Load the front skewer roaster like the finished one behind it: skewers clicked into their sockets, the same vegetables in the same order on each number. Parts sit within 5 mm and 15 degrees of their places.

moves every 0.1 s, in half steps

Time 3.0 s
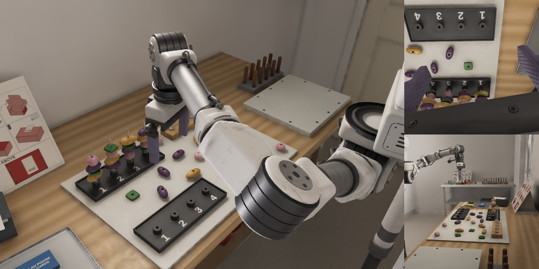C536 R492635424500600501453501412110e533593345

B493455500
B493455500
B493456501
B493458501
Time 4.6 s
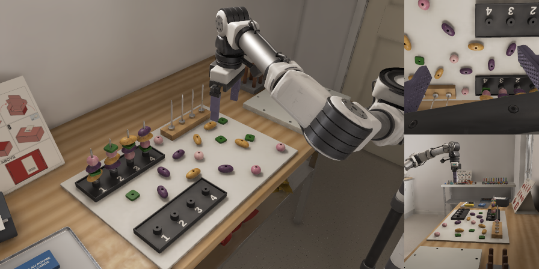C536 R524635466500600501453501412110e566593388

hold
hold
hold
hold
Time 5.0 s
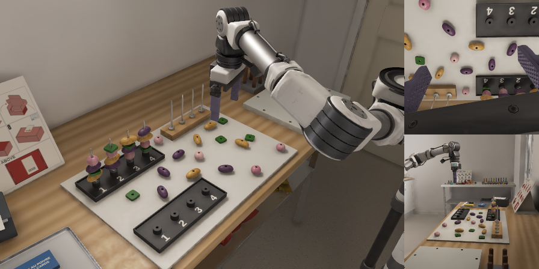C536 R524635466500600501453501412110e567593388

hold
R499506516500510498460
R496512530498522496460
R493518545496532494460
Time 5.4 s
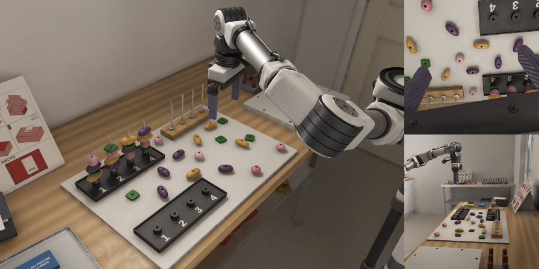C536 R523636470502600500444501417110e564594391

R490522551496536494500
R490522553496538496460e460508549
R490522551496538496460
R490522553496538496460
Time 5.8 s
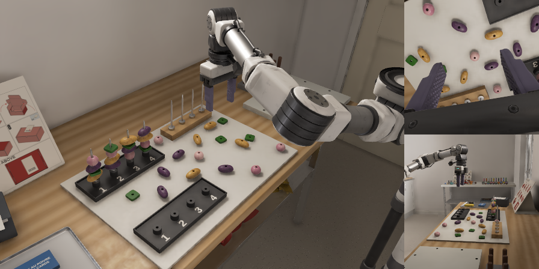C536 R521641481505600495423501436069e555597401

R490524553494538496460
R490522553494538496500
R490520551494538496500e470508558
R490520553494538498500e474504558
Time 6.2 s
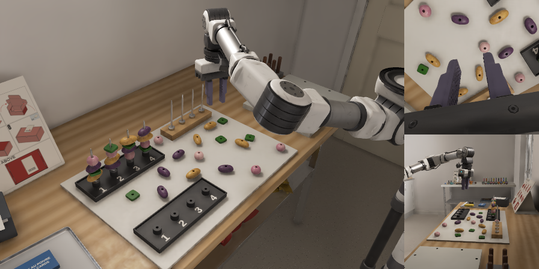C536 R519646491506599490410501457030e547599414

R490520553494538498500e476504560
R490520553494538498500
R490520553494538498500
R490518555494538500500e485500563
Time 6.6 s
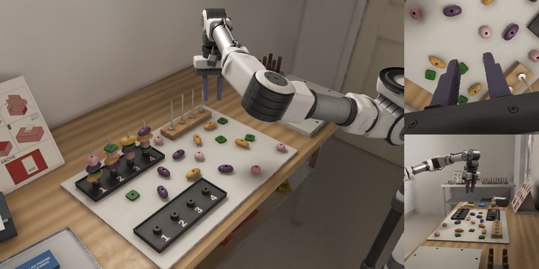C536 R517651504503598483401501487030e542601427

R490518555494538500500e493482563
R490518555494538500500e497480560
R492518555492538501500
R490516555492538503500
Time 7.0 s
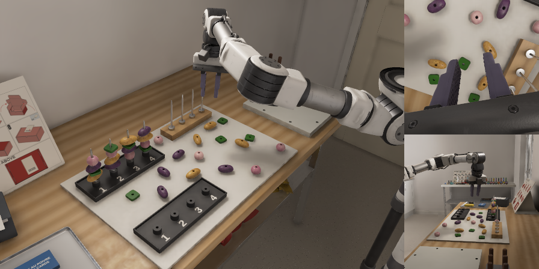C536 R515655516497597477401501516030e541599441

R490516557494538502500
R492516557494538502500
R492516557494538502500e500506558
R490516557494538504500e504502554
